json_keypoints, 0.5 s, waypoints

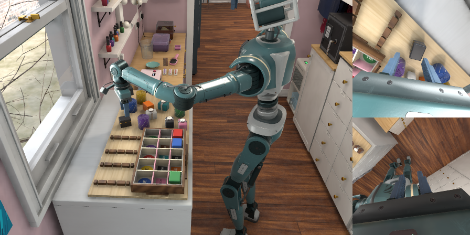R 289 -250 426, 1 0 -100, -1 -100 0, 30. L 520 488 106, -1 -1 -100, 79 -61 0, 54. Base. Camera -217 1388 843, 39 -73 -56, -89 -47 0
{"right": {"points": [288.6, -250.6, 545.6, 289.7, -224.9, 425.7, 289.2, -275.3, 425.5]}, "left": {"points": [520.4, 489.0, 225.7, 549.1, 464.8, 105.8, 490.5, 510.4, 105.6]}, "base": [0.0, 0.0, 0.000]}

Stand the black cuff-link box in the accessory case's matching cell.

{"right": {"points": [288.6, -250.8, 545.6, 289.6, -225.0, 425.8, 289.1, -275.4, 425.5]}, "left": {"points": [536.6, 478.5, 217.2, 564.6, 453.3, 97.4, 508.7, 502.2, 97.1]}, "base": [-0.1, 0.2, 0.000]}
